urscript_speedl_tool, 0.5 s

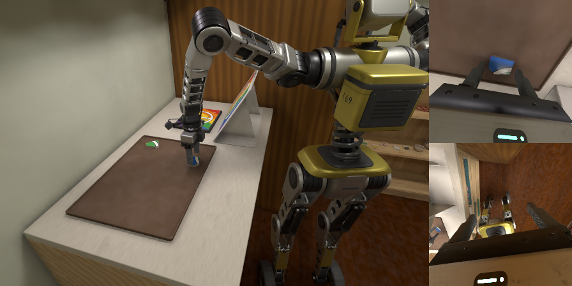R 558 183 1023, 0 100 0, 100 0 6, 110. L -84 538 740, 0 100 0, 27 0 96, 66. Base. Camera 1441, 0 54 84, 100 0 0

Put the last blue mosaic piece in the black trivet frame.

speedl(in_tool([0.000, 0.000, 0.000, 0.00, 0.00, 0.00]), a=5) # right
rq_move(0) # right
speedl(in_tool([-0.001, 0.001, 0.030, 0.00, 0.00, -0.02]), a=5) # left
rq_move(103) # left
set_base([0.000, 0.000, 0.000])
